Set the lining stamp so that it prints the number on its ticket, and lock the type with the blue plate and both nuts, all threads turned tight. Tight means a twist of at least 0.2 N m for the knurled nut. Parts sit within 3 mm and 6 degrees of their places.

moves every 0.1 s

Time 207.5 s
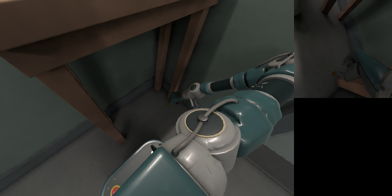C555 R548660348511597521401509509014t515527625i515567626m506544575r490540566l478539559e601545303 E458555

R465498522504486499500
R461500518504486500500e481510526
R458502514504486501500e480513526
R456505510503487502500e482519522
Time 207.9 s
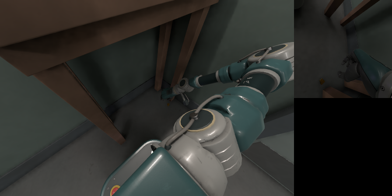C555 R533660356506596528401509489014t515527625i515567626m506544575r490540566l478539559e594548313 E458555

R454505508503489503500e485523519
R453507505502490504500
R455508502502492505500
R458510499501493506500e485528511
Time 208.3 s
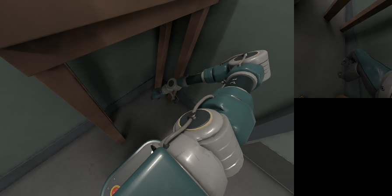C555 R514663358496595531403505475014t515527625i515567626m506544575r490540566l478539559e587558320 E458555

R462510498501495506500e491535503
R468511496500497506500e495537497
R471512498500500506500e496540493
R477513498500502506500e498538490
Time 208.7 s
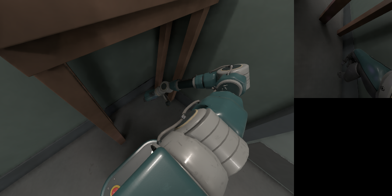C555 R500668357487594530405496470014t515527625i515567626m506544575r490540566l478539559e584572320 E458555

R486510501501504505500e500532487
R494512501500505504500e503531483
R502512503500506503500e505530479
R509513504500508503500e507527477
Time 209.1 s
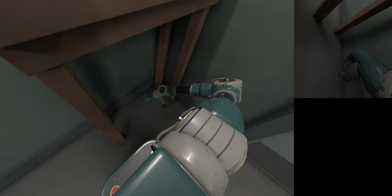C555 R497673358484593531403491477014t515527625i515567626m506544575r490540566l478539559e585584314 E458555

R517513505500509502500e508523475
R523513505500510501500e508521474
R528512505500511499500e509518472
R533513505500511498500e509515473
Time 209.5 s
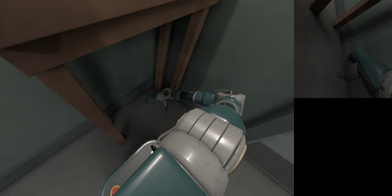C555 R506679360487593533401489491014t515527625i515567626m506544575r490540566l478539559e589593304 E458555

R536512504500511498500e509512474
R538511503500511497500e509510474
R539509502500510497500e509507475
R539508501500509496500e508505478
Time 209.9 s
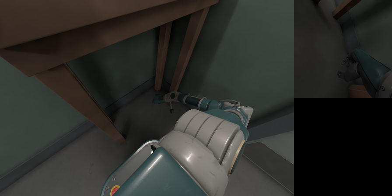C555 R522684361495594534400493506014t515527625i515567626m506544575r490540566l478539559e593597293 E458555

R537507501500508496500e507503480
R533506500500508496500e506502483
R529504499500507497500e505501485
R525503498500505497500e504501488
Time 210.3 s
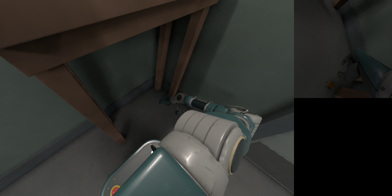C555 R537686362504594534402498518014t515527625i515567626m506544575r490540566l478539559e596597285 E458555

R519502498500504498500e503501491
R513501499e502501494
R507500500500501499500e501501497
hold
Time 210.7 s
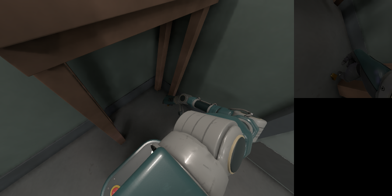C555 R543687361507594533402500521014t515527625i515567626m506544575r490540566l478539559e597597283 E458555

hold
hold
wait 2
R499499501
hold
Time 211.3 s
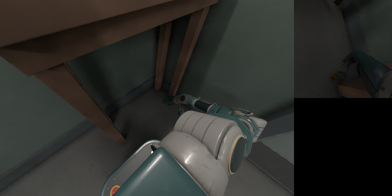C555 R543687361507594533402500521014t515527625i515567626m506544575r490540566l478539559e597597283 E458555

hold
R500500500
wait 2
R502503502505501499500
R505508503511502497500i500501500
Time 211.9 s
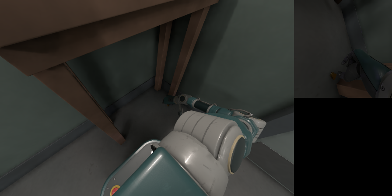C555 R543688362508592537402500522014t515527625i515567626m506544575r490540566l478539559e597598282 E458555

R509513504516503496500
R511516506520504495500t500499500
R510516507520504495500
R508513506517503495500
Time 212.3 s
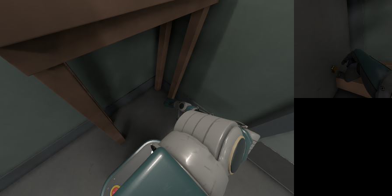C555 R548693366516579559404500527015t515526625i515568626m506544575r490540566l478539559e593606273 E458555

R505508503511502497500
Ri500501500
hold
R500499501
hold
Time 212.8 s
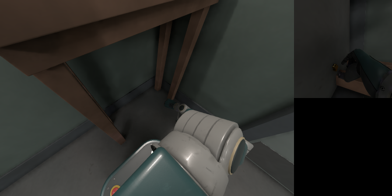C555 R549695367518574564404500528015t515526625i515568626m506544575r490540566l478539559e588612267 E458555

hold
hold
R499501499500501500500
R499503499501502501500
R500505500
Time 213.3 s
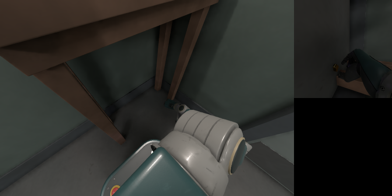C555 R549696366519574564405498530015t515526625i515568626m506544575r490540566l478539559e587613267 E458555

R500506500
R500505501
R499505500
R500505500
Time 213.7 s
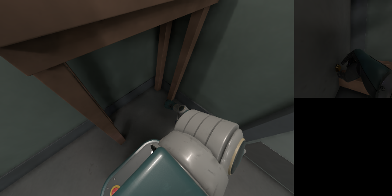C555 R549698367519574564404498530015t515526625i515568626m506544575r490540566l478539559e583617265 E458555

R500504500
R500504500
R500504500
R500503500
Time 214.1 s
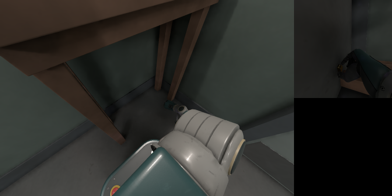C555 R549700367519574564405498530015t515526625i515568626m506544575r490540566l478539559e581619264 E458555

R500502500
R500502500
R500502500
R500502500
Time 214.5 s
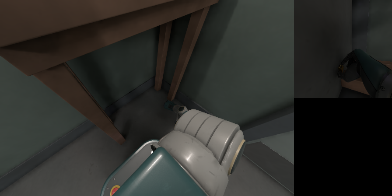C555 R549701367519574565405498530015t515526625i515568626m506544575r490540566l478539559e580620264 E458555

hold
R500499500
R500499500
Rt501499500
Rt501500500
hold
Rt501500500
Rt501502500i500499500
Rt501506500i500495500
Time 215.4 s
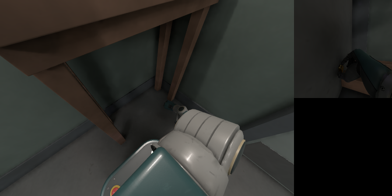C555 R549701367519574564405498530015t515526625i515568626m506544575r490540566l478539559e580620264 E458555

hold
Rt500506500i500494500
Rt500506500i500494500
Rt500506500i500494500
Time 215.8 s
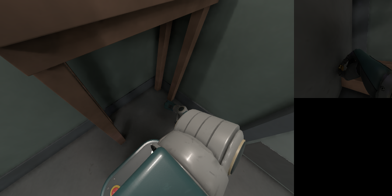C555 R549701367519574564405498530006t514532625i516562626m506544574r490540566l478539559e580620264 E458555

Rt500502499i500497499
Rt501507498i501493498m500500499r500500499
Rt502512496i502487496m500500497r500500497l501501498
Rt502516495i502485495
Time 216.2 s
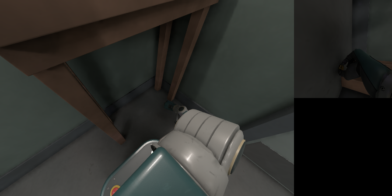C555 R549701367519574564405498530004t514533625i516560626m506544573r490540565l479539558e579620264 E458555

Rm500500497r500500497l501501497
R500496499t502516495i503485495m500500497r500500497
R499491498m500500497r500500497l500500498
R499486497m500500497r500500497l500500498
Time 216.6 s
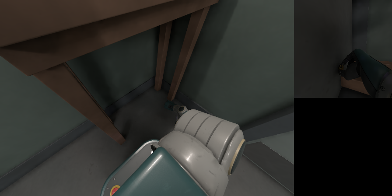C555 R549700366519574564405498530003t515534625i517559626m506544569r491540561l479540555e581619264 E458555

R498482496
R498483495m500500497r500501497l500501498
R498485495e516484504
R498490497m500500497l500501498
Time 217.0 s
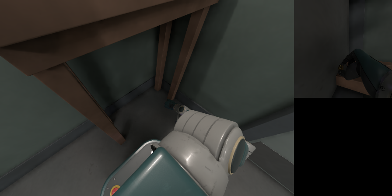C555 R548694364519574564405498530003t515534625i517559626m506544566r491541558l479541553e589611266 E458555

Rm500500497r499501499
hold
hold
R500499497499499500500i501485494m500501499r500502499l500500499
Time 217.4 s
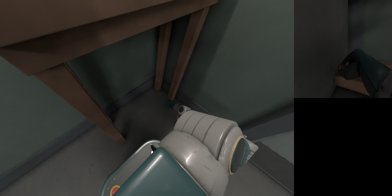C555 R548693364519574564405498530003t515534625i517559626m506544563r490541557l478542552e590611266 E458555

R501498492497498500500
R504497482493494500500
R505496473489491500500
R506496467487490501500
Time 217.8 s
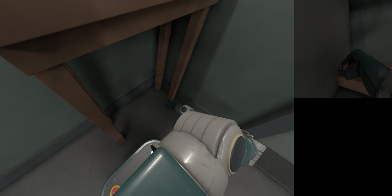C555 R549692357514580558403501523004t515534625i516559626m506545562r490543556l478542551e594606265 E458555

R507495466486489501500
R507496464486489501500
R507495465486489501500
R507496465486488501500
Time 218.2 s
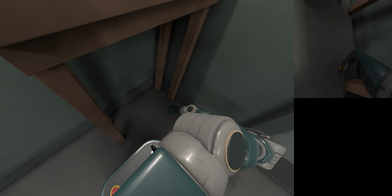C555 R552691342505590543400502507004t515534625i516559626m506545562r490543556l478542551e600598262 E458555

R508496466486488500500
R507497467486489500500e509484504
R506497469487491501500e508485505
R504498478491493501500
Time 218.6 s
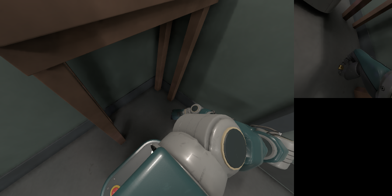C555 R554689328498597525400501491004t514534625i516559626m506545562r490543556l478542551e604591263 E458555

R503499487495496500500
R501499495
R500499498499499500500
hold
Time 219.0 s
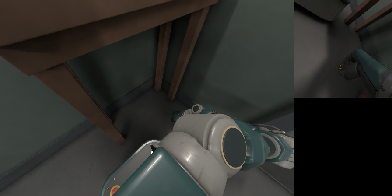C555 R555689324497598521401500487004t514534625i516559626m506545562r490543556l478542551e604590263 E458555

R500500501
hold
R500498500
R500495500e500496500
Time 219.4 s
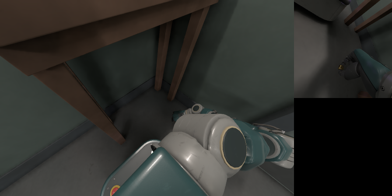C555 R555689324497598521401500487004t514534625i516559626m506545562r490543556l478542551e604590263 E458555

R500491500e499492501
R500488500e499488501
R500484500e499485500
R500481500e499482500
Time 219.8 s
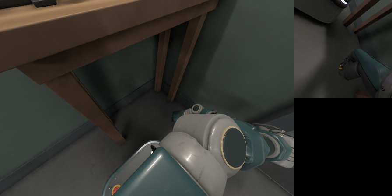C555 R555689324497598521401500487004t514534625i516559626m506545562r490543556l478542551e604591263 E458555

R500478500e499479500
R499475500e500477500
R499472500e501475499
R500472500e501475499
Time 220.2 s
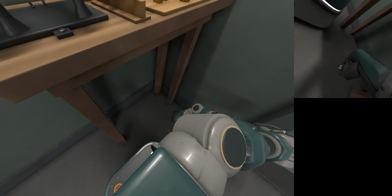C555 R555688324497598521401500487004t514534625i516559626m506545562r490543556l478542551e605590263 E458555

R500474500e501476500
R500477500e500479500
R500478500e500480500
R500480500e499481500
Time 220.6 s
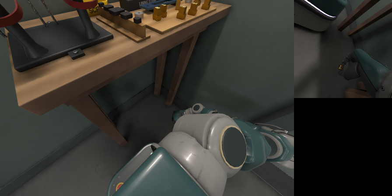C555 R555687324497598521401500487004t514534625i516559626m506545562r490543556l478542551e605589263 E458555

R499479500e499480500
R499477500e499479500
R500478500e499479500
R500478500e499479500
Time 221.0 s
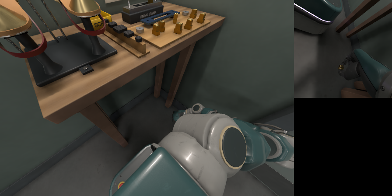C555 R555688324497598521401500487004t514534625i516559626m506545562r490543556l478542551e605590263 E458555

R500477500e500478500
R499477500e500478500
R499478500e500479501
R499479500e499480500
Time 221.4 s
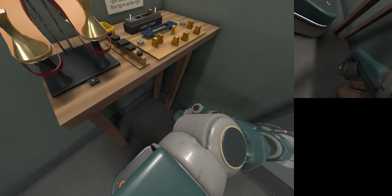C555 R555687324497598521401500487004t514534625i516559626m506545562r490543556l478542551e605590263 E458555

R500477500e500479500
R500478500e500479500
R500478500e500480500
R500481499e499482500
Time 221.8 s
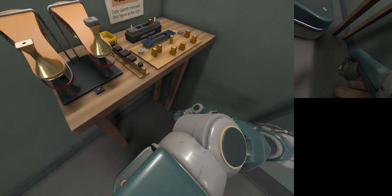C555 R555687324497598521401500487004t514534625i516559626m506545562r490543556l478542551e605589263 E458555

R499481499e499482500
R499480500e499481500
R499478500e499479500
R500477500e499478500
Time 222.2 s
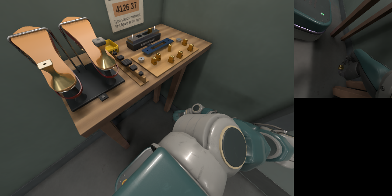C555 R555688324497598521401500487004t514534625i516559626m506545562r490543556l478542551e605590263 E458555

R500476500e499478500
R500475500e500477500
R499476500e500478500
R499478500e500479501
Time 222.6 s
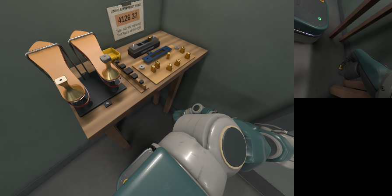C555 R555687324497598521401500487004t514534625i516559626m506545562r490543556l478542551e605590263 E458555

R499479500e500480501
R500479500e500481500
R500480500e499482500
R500480500e499481500
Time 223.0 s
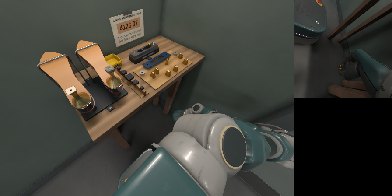C555 R555687324497598521401500487004t514534625i516559626m506545562r490543556l478542551e605590263 E458555

R499479500e499480500
R499478500e500479500
R499479499e499480500
R500480499e499480501
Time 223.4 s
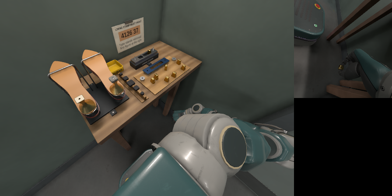C555 R555688324497598521401500487004t514534625i516559626m506545562r490543556l478542551e605590263 E458555

R500482500e498482501
R499485500e498485501
R499488500e498489500
R500492500e499493500
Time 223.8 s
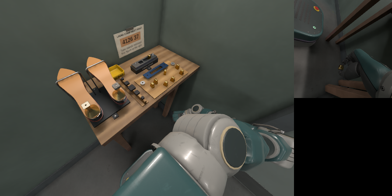C555 R555689324497598521401500487004t514534625i516559626m506545562r490543556l478542551e604591263 E458555

R500495500
hold
hold
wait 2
R499497500
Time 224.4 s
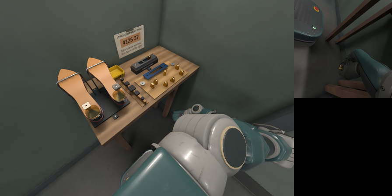C555 R555689324497598521401500487004t514534625i516559626m506545562r490543556l478542551e604590263 E458555

R499494500e499495501
R500490500e499491501
R500487499e499488500
R499485499e499486500
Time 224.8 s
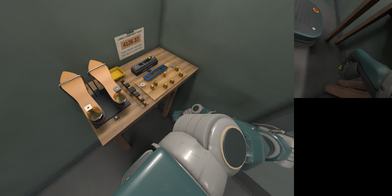C555 R555689324497598521401500487004t514534625i516559626m506545562r490543556l478542551e604590263 E458555

R499481500e499482500
R499477500e500479501
R499474500e501477500
R499473500e501476500
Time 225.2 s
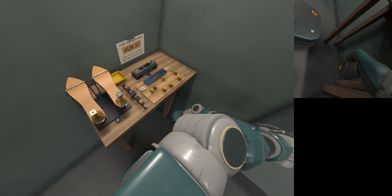C555 R555688324497598521401500487004t514534625i516559626m506545562r490543556l478542551e604589263 E458555

R500473500e501476500
R500476500e500478500
R499478500e499480500
R499477500e499479500
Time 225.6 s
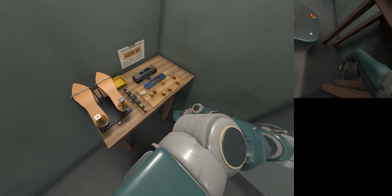C555 R555687324497598521401500487004t514534625i516559626m506545562r490543556l478542551e604589263 E458555

R499477500e500478500
R499478499e500479501
R499480500e499481501
R499478500e499480500
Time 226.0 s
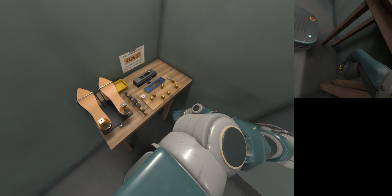C555 R555687324497598521401500487004t514534625i516559626m506545562r490543556l478542551e605589263 E458555

R499477500e500479500
R499479499e500480500
R499480500e499482501
R500480500e499481500
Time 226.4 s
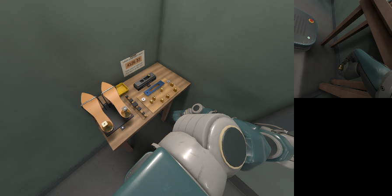C555 R555687324497598521401500487004t514534625i516559626m506545562r490543556l478542551e604589263 E458555

R500477500e500479500
R499479500e499480500
R499478500e499480501
R499479500e499480501
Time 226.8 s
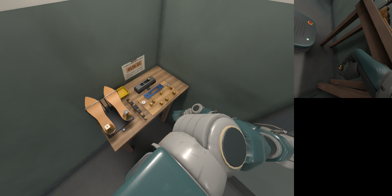C555 R555688324497598521401500487004t514534625i516559626m506545562r490543556l478542551e604589263 E458555

R499477499e500478500
R499477500e500479500
R499478500e500480500
R499479500e499481501
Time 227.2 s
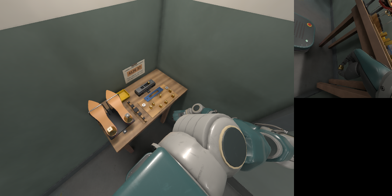C555 R555687324497598521401500487004t514534625i516559626m506545562r490543556l478542551e604589263 E458555

R499478500e499479501
R499477500e499478500
R499477499e499478500
R499477499e499478500
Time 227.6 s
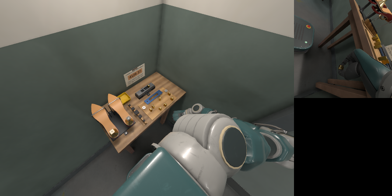C555 R555688324497598521401500487004t514534625i516559626m506545562r490543556l478542551e604589263 E458555

R499476500e500478501
R499477500e500479501
R499478500e500480501
R499480500e499481500
